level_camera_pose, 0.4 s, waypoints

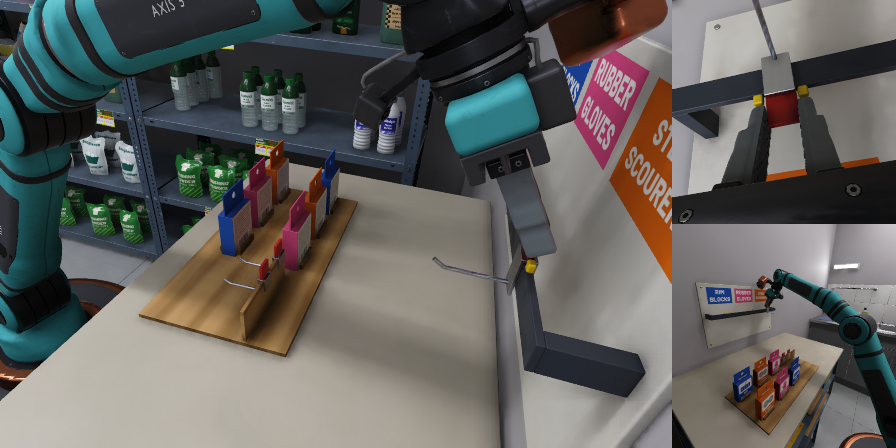R 163 165 259, 51 84 -16, 29 1 96, 23. Camera 481, 4 55 83, 100 -6 0
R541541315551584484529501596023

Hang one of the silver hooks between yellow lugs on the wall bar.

R541542315552584484529501596040
